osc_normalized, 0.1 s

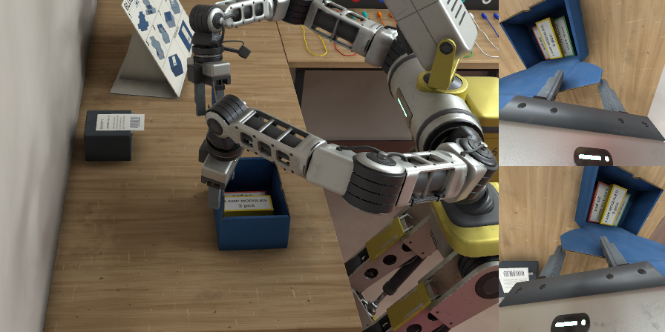R 503 -140 187, -4 29 -96, -47 84 28, 66. L 492 143 187, 0 -30 -96, 40 87 -27, 67. Base. Camera 595 1378 1093, -10 -82 -57, -99 9 5

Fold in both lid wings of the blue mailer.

[0.000, 0.000, 0.000, 0.000, 0.000, 0.000, 0.17, 0.000, 0.000, 0.000, 0.003, 0.004, -0.005, 0.17, 0.000, 0.000, 0.000]
